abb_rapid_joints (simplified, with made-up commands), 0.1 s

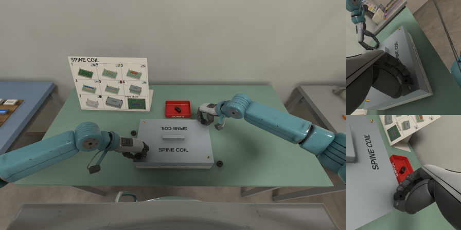R joints 47 41 -68 94 47 -47 15, 484 -151 105, -1 0 -100, 79 62 -1, 19, tips 14 28 124, 24 62 126, 6 62 125. L joints 27 54 -59 120 61 -50 -22, 309 145 105, 0 1 -100, -27 96 1, 19, tips 15 -29 124, 25 -63 126, 7 -63 125. Torso joints 459. Base. Head 0 53. Camera 102 0 667, 60 0 -80, 0 -100 0
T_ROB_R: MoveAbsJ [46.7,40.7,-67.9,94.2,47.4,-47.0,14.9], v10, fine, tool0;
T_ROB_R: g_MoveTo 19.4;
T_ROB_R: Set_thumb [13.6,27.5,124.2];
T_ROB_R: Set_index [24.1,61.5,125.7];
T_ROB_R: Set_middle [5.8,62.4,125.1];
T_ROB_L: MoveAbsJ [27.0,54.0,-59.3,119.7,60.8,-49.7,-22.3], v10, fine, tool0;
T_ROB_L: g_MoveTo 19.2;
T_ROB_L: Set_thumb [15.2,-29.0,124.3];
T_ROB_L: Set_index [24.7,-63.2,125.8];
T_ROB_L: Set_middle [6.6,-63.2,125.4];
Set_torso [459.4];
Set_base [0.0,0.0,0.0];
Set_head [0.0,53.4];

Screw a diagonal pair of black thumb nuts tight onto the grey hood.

T_ROB_R: MoveAbsJ [39.5,36.4,-61.8,100.0,23.2,-61.7,46.6], v300, fine, tool0;
T_ROB_R: g_MoveTo 4.4;
T_ROB_R: Set_thumb [17.3,43.2,120.1];
T_ROB_R: Set_index [22.3,51.7,122.7];
T_ROB_R: Set_middle [5.6,54.2,121.7];
T_ROB_L: MoveAbsJ [36.7,50.2,-64.4,110.7,81.7,-58.9,-54.2], v400, fine, tool0;
T_ROB_L: g_MoveTo 4.2;
T_ROB_L: Set_thumb [16.0,-44.4,119.7];
T_ROB_L: Set_index [23.1,-55.2,123.5];
T_ROB_L: Set_middle [6.4,-56.0,122.9];
